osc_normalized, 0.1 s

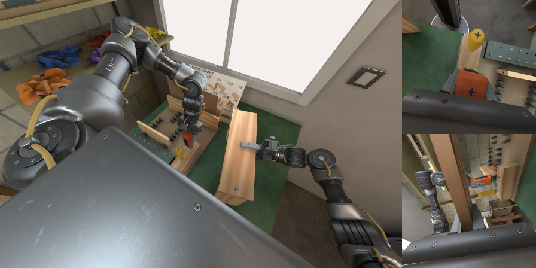R 446 49 257, -33 95 0, 0 0 -100, 15. L 372 294 187, -33 -3 -94, -2 100 -2, 42. Base. Head 34 55. Camera 110 40 761, 47 32 -82, 56 -83 0

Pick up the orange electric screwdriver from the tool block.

[0.000, 0.000, 0.000, 0.000, 0.000, 0.000, 1.00, -0.002, -0.001, 0.002, 0.000, 0.000, 0.000, 0.42, 0.000, 0.000, 0.000, 0.000, 0.000]
